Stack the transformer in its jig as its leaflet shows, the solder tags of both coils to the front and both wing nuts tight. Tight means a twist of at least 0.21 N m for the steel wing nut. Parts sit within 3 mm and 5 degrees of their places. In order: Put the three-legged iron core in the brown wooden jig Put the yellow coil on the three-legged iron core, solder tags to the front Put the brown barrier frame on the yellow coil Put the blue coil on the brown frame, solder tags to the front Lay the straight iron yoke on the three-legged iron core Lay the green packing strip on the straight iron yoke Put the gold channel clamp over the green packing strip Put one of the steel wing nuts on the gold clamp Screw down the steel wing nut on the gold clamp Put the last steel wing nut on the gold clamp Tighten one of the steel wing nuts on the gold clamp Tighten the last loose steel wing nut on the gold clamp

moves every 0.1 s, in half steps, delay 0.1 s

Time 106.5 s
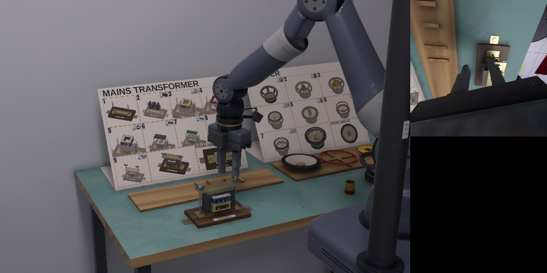C519 R515649598500600499573499432037e562530563

R500498458500476500500
R481498459500476500500
R477498458500476500500
R469498472500476500500
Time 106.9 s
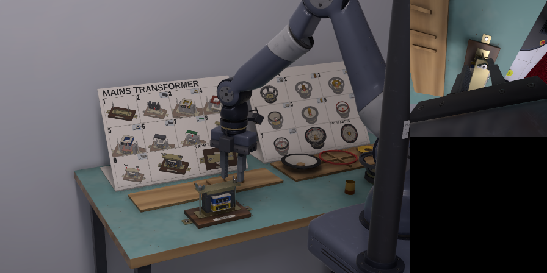C519 R515649590500600499584500446037e563528559

R458498500499476501500
R466500520499476501500
R489500531499478501500
R507500535500478500500
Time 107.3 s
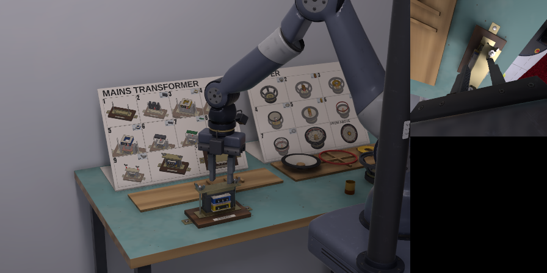C519 R508649588500600499593499463037e559530558

R513500538501476501500
R526500525501476501500
R542498502501476501500
R541498481500476500500
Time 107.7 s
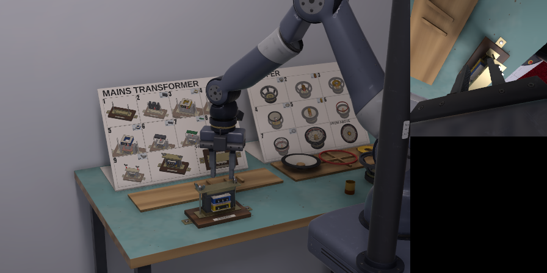C519 R510649595500600499598500480037e560531562

R522498463500476500500
R502498452500476500500
R498498448500476500500
R504498473500482500500
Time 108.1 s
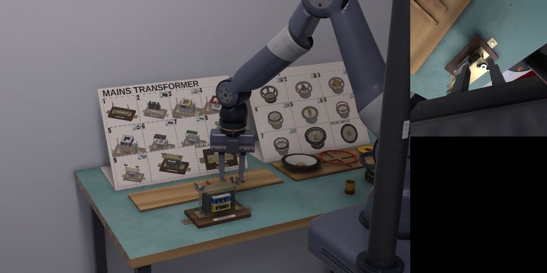C519 R515649589500600499600500498037e563528558

R517498517
R520500531
R511500517
hold
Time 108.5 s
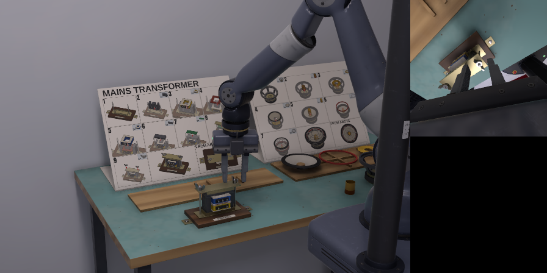C519 R517649589500600499600500506037e564527558

hold
R501500499
R500500497500500500463
hold
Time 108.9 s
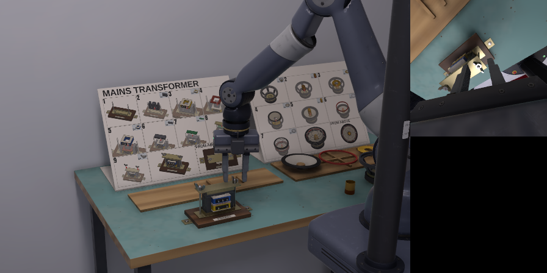C519 R517649589500600499600500506037e564527558

R501500499
hold
hold
hold
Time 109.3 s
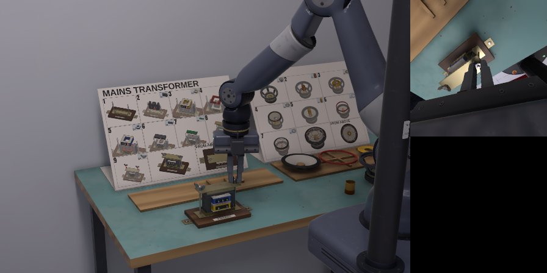C519 R517649589500600499600500506011e564527558

hold
hold
R501498501500508500500
R501498501500544500500
R501498501500582500500
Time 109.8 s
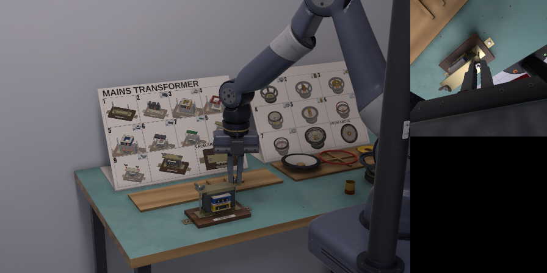C519 R517649589500600499600500499010e564527558

R501498501500600500500
R503498500499602499500
R503498500499604499500
R503498500499606499500
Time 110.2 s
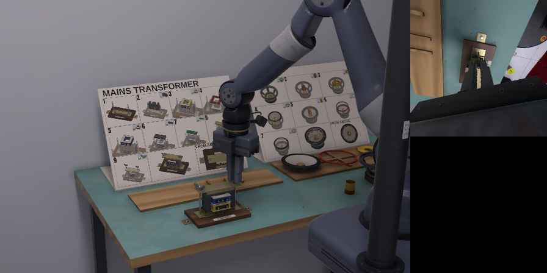C519 R517649589500600499573499432010e564527558

R503498500499602499500
R503498500499602499500
R503498500499606499500
R504498499499604499500
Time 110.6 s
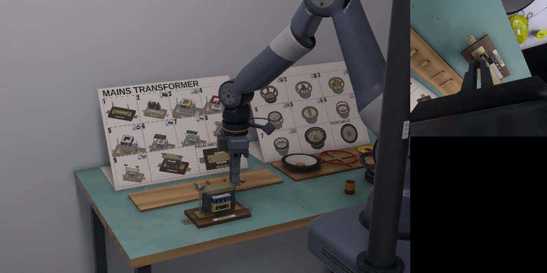C519 R517649589500600499503499400010e564527558

R504498499497604500500
R504498499497604500500
R503498497499606499500
R503498497499606499500
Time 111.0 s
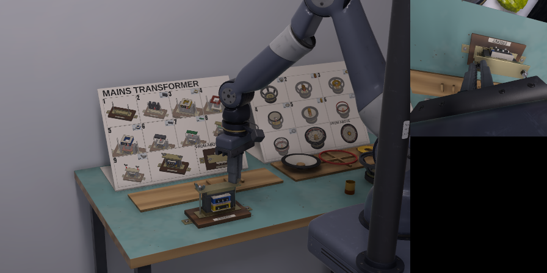C519 R517649589500600499432499427010e564527558

R503498497497606500500
R503498497497600500500
R503498497497576500500
R503498497499550501500
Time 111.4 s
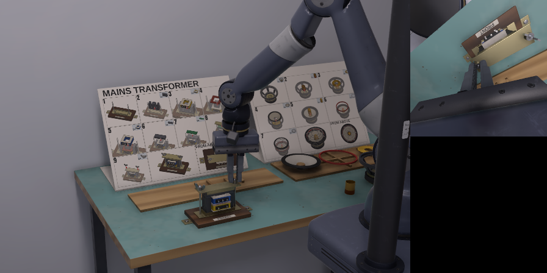C519 R517649589500600499400500492010e564527558

R501498496499538501500
R501498496499536501500
R501498496499536501500
R501498496499534501500
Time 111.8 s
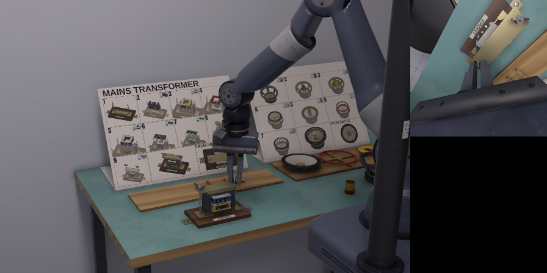C519 R517649589500600499402500521010e564527558

R501498496497536500500
R501498496497536500500
R500498497499536501500
R500498497499536501500
